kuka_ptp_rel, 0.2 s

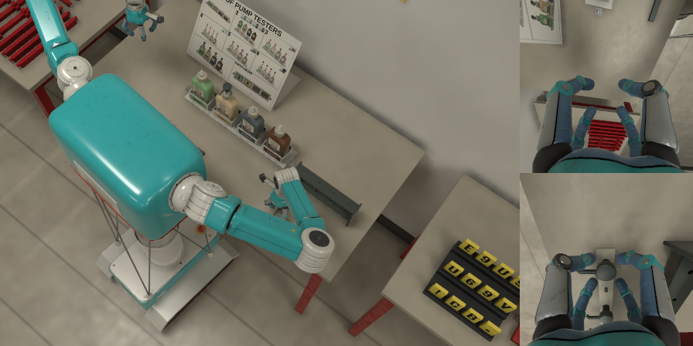R joints 42 82 -70 130 67 -67 101, 301 -354 38, 1 0 -100, 77 -64 1, 44, tips 0 -29 123, 28 0 123, 0 29 123, -28 0 123. L joints 85 94 -73 125 -73 88 -70, 351 362 277, -1 1 -100, -49 -87 0, 50, tips 0 31 123, 31 0 123, 0 -32 123, -32 0 123. Torso joints 475. Base. Camera -311 -728 1796, 33 26 -91, 69 -72 4

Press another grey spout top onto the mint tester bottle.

R: GRIP(35.4)
R: SET_thumb({thumb_x 0.0, thumb_y 1.9, thumb_z 0.0})
R: SET_index({index_x -2.0, index_y 0.0, index_z 0.0})
R: SET_middle({middle_x 0.0, middle_y -2.6, middle_z 0.0})
R: SET_ring({ring_x 2.9, ring_y 0.0, ring_z 0.0})
